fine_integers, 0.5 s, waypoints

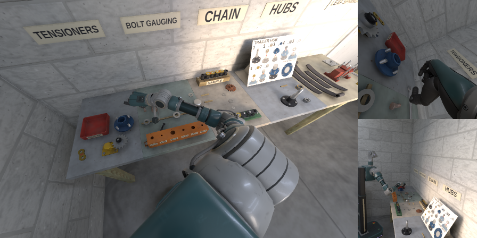R 597 -171 107, 61 0 -79, 53 75 41, 20, tips 17 22 106, 17 71 108, 7 43 74, -10 40 66, -21 39 60. Base. Camera 104 -52 638, 40 -37 -84, -68 -73 0
59748,-17126,10704,8963,23421,3016,2015,1682,2209,10628,1693,7134,10758,653,4315,7434,-988,4028,6614,-2143,3861,5977,0,0,0

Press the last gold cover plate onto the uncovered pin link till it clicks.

59792,-17169,10665,8965,23423,3018,2049,1676,2170,10629,1695,7139,10754,655,4330,7396,-993,4003,6567,-2118,3859,5988,4,-673,2795
